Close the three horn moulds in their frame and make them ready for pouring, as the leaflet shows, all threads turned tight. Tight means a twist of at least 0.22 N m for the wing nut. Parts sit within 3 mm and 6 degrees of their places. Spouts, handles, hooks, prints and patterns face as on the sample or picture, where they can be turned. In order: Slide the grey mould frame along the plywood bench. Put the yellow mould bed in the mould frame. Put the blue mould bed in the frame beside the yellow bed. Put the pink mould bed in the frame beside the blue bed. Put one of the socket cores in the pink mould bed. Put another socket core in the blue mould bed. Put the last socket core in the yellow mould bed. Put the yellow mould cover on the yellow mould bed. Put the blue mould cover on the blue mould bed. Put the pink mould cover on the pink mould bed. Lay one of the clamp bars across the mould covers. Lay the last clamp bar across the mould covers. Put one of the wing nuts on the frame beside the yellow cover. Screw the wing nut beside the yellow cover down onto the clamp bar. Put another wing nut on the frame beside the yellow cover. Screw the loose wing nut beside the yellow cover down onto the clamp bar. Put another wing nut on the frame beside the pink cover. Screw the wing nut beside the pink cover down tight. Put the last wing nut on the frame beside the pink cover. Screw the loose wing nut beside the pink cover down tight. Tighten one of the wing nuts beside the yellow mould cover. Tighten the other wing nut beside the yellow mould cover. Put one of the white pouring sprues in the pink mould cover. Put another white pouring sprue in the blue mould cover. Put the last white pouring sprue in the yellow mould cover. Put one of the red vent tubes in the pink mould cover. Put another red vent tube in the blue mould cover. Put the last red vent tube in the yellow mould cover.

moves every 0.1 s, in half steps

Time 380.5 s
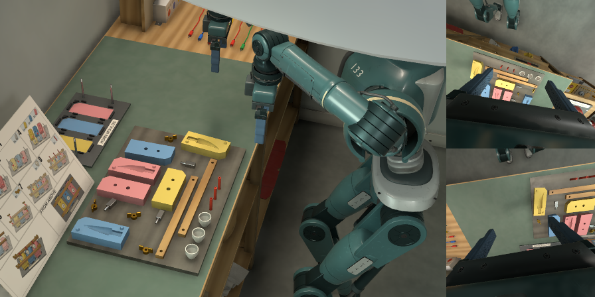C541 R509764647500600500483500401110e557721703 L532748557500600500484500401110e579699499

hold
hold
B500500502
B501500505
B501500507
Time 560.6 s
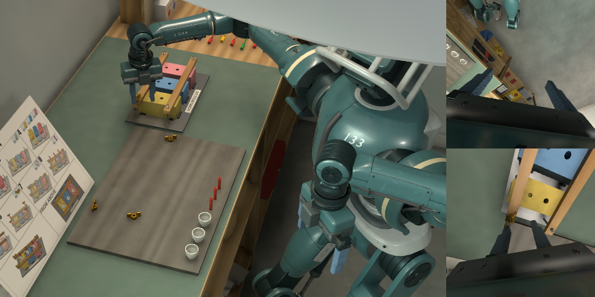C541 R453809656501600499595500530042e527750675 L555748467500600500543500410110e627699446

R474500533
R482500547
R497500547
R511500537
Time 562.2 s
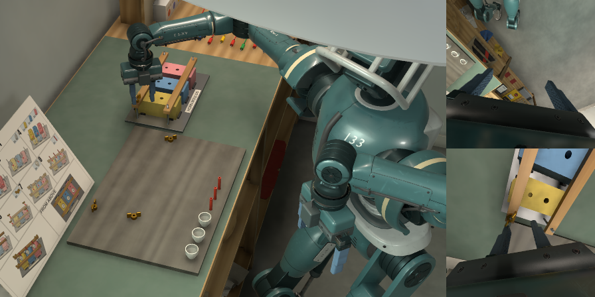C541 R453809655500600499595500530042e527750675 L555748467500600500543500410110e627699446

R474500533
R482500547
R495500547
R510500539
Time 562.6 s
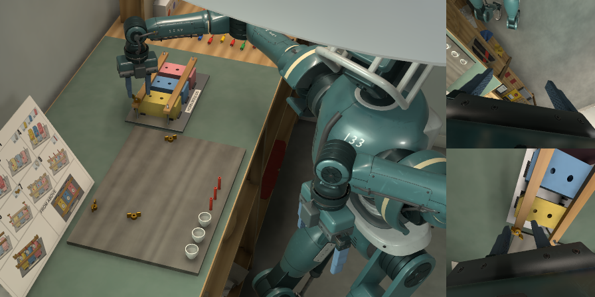C541 R451809664500600499595500530043e525751674 L555748467500600500543500410110e627699446

R523500527
R533500515
R536500499
R534500486
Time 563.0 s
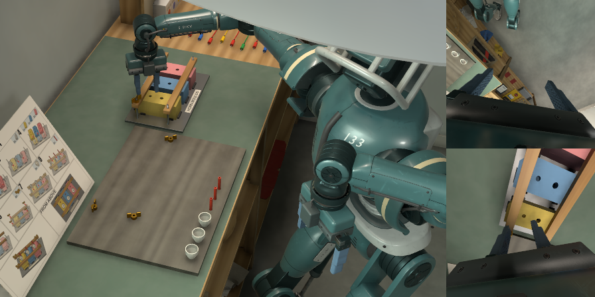C541 R457809666500600500595500530042e531749677 L555748467500600500543500410110e627699446

R526500467
R518500453
R506500451
R490500461
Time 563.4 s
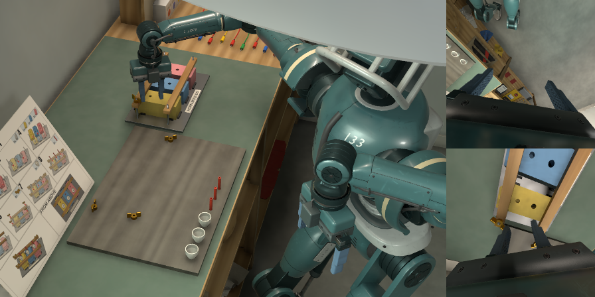C541 R460809657500600500595500530042e533748678 L555748467500600500543500410110e627699446

R475500475
R467500487
R466500501
R468500513
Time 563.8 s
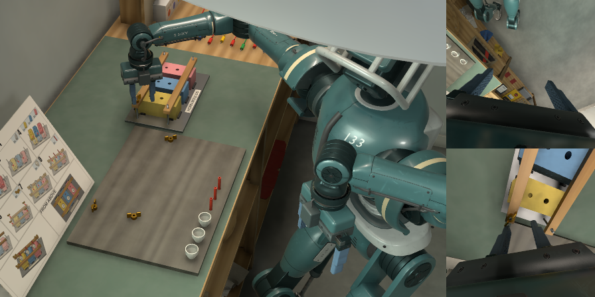C541 R453809656500600499595500530042e527750675 L555748467500600500543500410110e627699446

R480498508
R491496497
hold
hold
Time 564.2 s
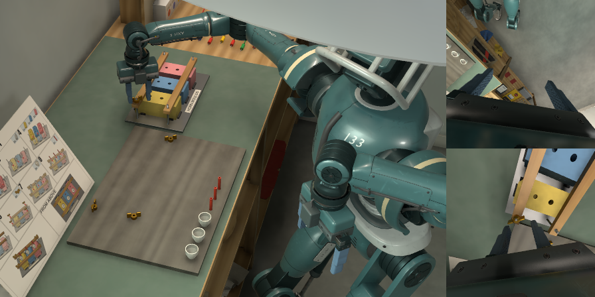C541 R451808656500600499595500530042e524751674 L555748467500600500543500410110e627699446

R500500500
hold
R500498500
R500494500
R501490498500500500505
R501488484
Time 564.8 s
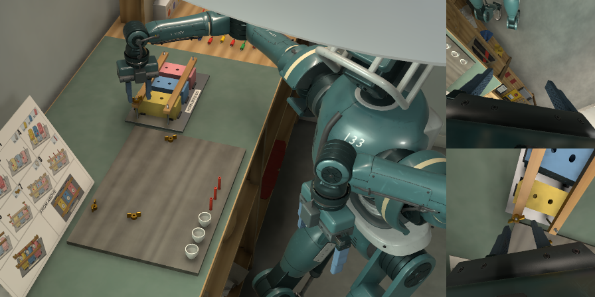C541 R451807655500600499595500530044e524751674 L555748467500600500543500410110e627699446

R503486461
R503492427500502500500
R505502398500504500500
R505510386500504500500e462506475
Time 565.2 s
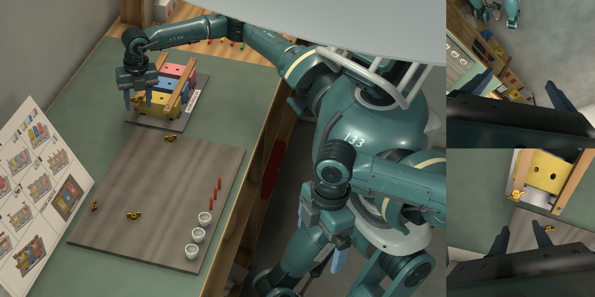C541 R452806641500600500596500529047e521752671 L555748467500600500543500410110e627699446

R505510384501504498500e458506467
R506510382500504500500e456510462
R508512382500504500500e455514457
R507510384498504499500e451512450
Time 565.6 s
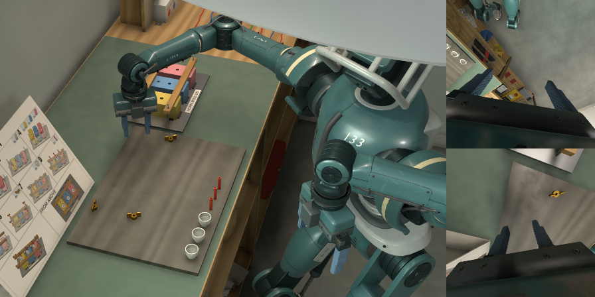C541 R453808615500600500597500526047e511754663 L555748467500600500543500410110e627699446

R507510386498504499500
R505510384500504500500
R505510384500504500500
R505510384500506500500
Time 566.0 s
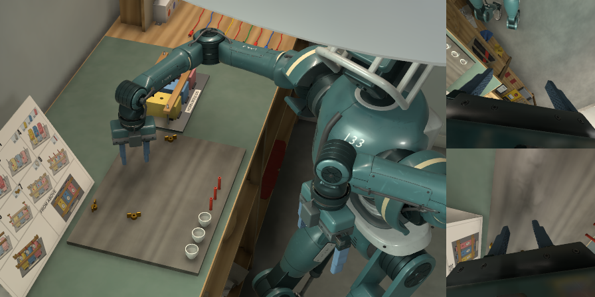C541 R455810589500600500597500522047e500757649 L555748467500600500543500410110e627699446

R507512386
R507514386500504500500
R507518393
R505524417497502501500
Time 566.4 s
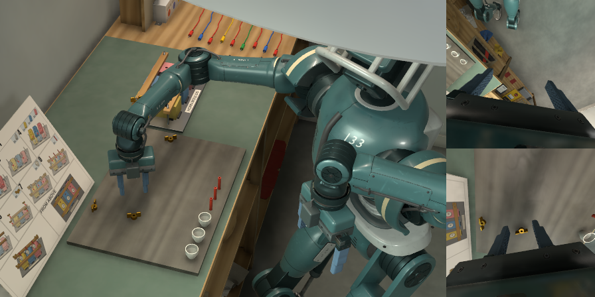C541 R456813564501600501598499519047e492760630 L555748467500600500543500410110e627699446

R503530448
R501526477
R500518494500500500500
hold
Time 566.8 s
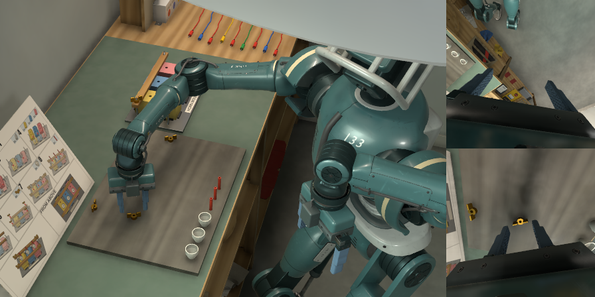C541 R456819557500600500598500519047e491763624 L555748467500600500543500410110e627699446

hold
hold
hold
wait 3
R500508500500496500500
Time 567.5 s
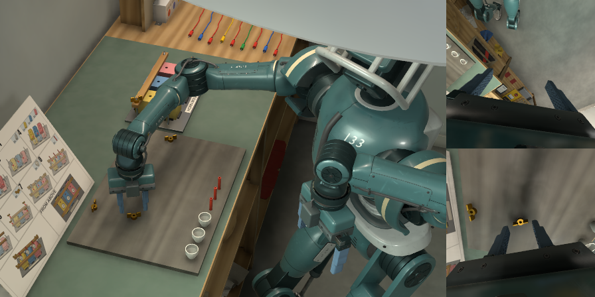C541 R456819557500600500598500519047e491763624 L555748467500600500543500410110e627699446

R500516500500494500500
R500526500500496500500
R500530500
R500524500
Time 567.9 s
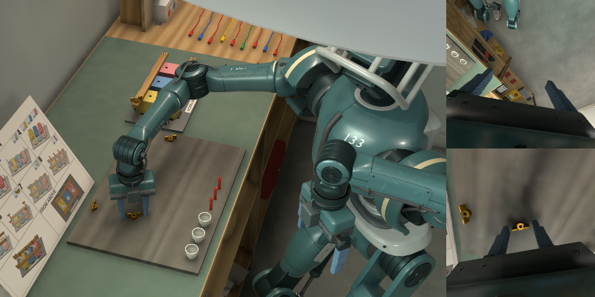C541 R456825557500600500598500522047e491765624 L555748467500600500543500410110e627699446

R500514500
hold
hold
R500500500500500500460
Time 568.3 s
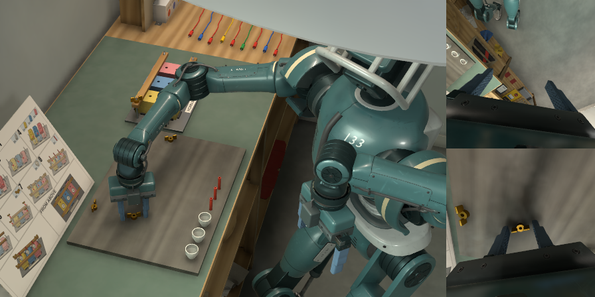C541 R456826557500600500598500522047e491766623 L555748467500600500543500410110e627699446

R500500500500500500460
R500500500500500500460
R500500500500500500464
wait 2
R500494500
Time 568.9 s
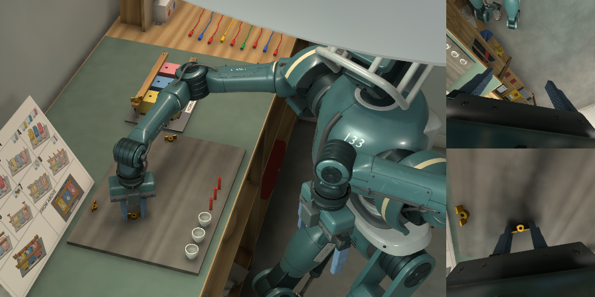C541 R456826557500600500598500522034e491766623 L555748467500600500543500410110e627699446

R501488503500498500500
R502478513500494500500
R505470529500488500500
R511466563500472500500
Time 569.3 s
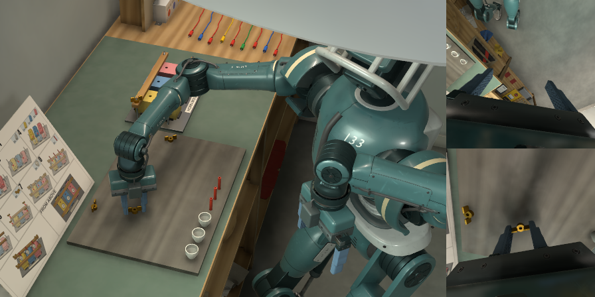C541 R457821560500600500597500526034e492764627 L555748467500600500543500410110e627699446

R514468596500456500500
R517474611500444500500
R519478612501438498500
R519480614501432498500
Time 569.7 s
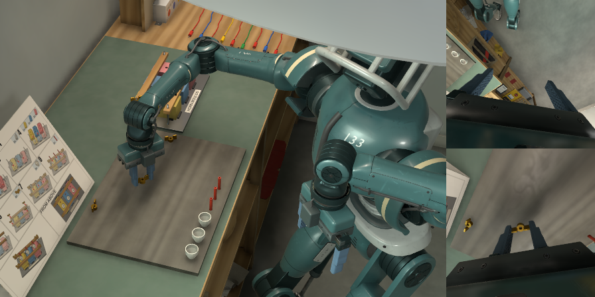C541 R461815583500600500579500562034e500760648 L555748467500600500543500410110e627699446

R517480613500428500500
R517480613500426500500
R517480611503424499500
R519478612503424499500
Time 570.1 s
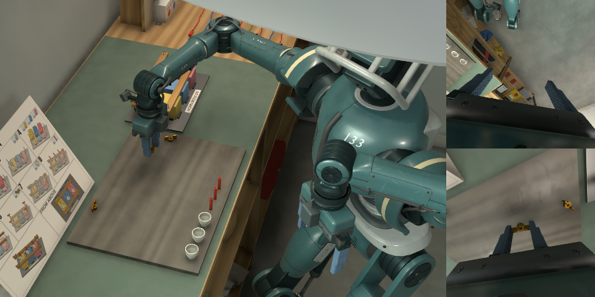C541 R465811608500600500534500594034e513755665 L555748467500600500543500410110e627699446

R519478614500426500500
R519480614500428500500
R517480613500430500500
R517480613500436500500
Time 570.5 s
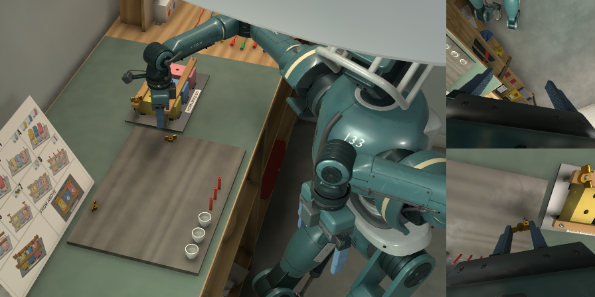C541 R469806633500600500480500598034e530749677 L555748467500600500543500410110e627699446

R516484609500446500500
R513494587502460501500
R509504560502474501500e530496512
R505512529503486499500e511502504
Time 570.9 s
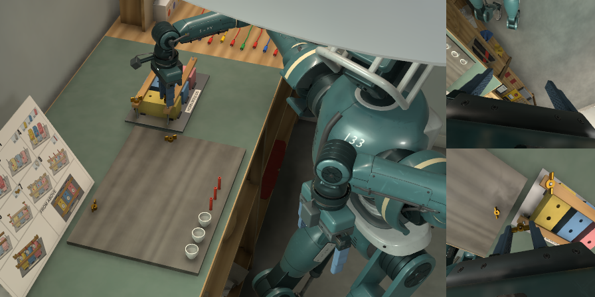C541 R472805652500600500451500587034e541746682 L555748467500600500543500410110e627699446

R501514509e500500500
R500508500500500500500e498500499
Re500500500
hold
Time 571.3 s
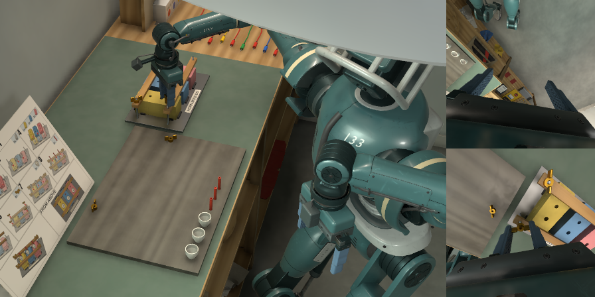C541 R472806653500600500449500586034e541746682 L555748467500600500543500410110e627699446

hold
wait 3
R500504500
R500508500
R500508500
